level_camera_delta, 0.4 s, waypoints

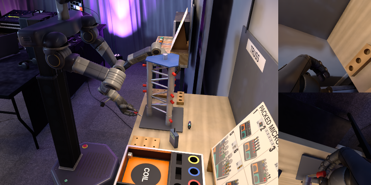R -36 790 1155, 91 7 -41, 3 97 24, 6, tips 15 36 124, 24 59 126, 6 54 125, -10 43 56, -22 42 51. L 229 668 1463, 8 91 41, -98 1 18, 19, tips 15 -29 124, 23 -64 125, 6 -63 125, -10 -40 66, -22 -39 60. Base. Camera 861, -1 49 87, 100 2 0

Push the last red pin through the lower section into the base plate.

R499501509492492503494t502510497i498491497m500498499r500500500l500500500 L500500500500500500498t500500500i500500500m500500500r500500499l500500500 B501500500
